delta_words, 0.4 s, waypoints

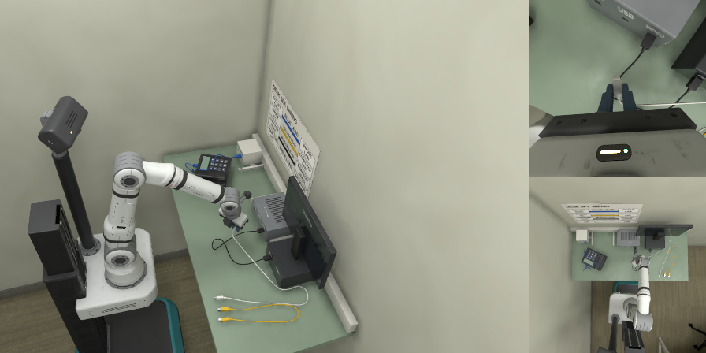R 18 1362 1087, 14 97 21, 81 0 -59, 15. Base. Camera 1458, 7 70 71, 100 -10 0

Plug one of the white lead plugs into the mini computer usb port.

R right 31 down 23 away 63 cw 26 close 7 B500500500
